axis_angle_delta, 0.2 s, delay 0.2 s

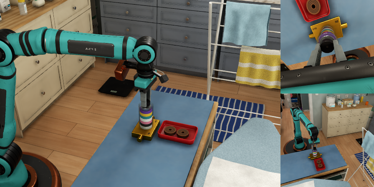R 740 -68 160, 0 1 -100, -40 -92 0, 31. Camera 759 -1250 937, -3 85 -53, 100 3 -1

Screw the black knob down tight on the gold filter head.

position: 0.0 0.0 0.0; rotation: 0.00 0.00 -1.00 44.5; gripper: 0.0
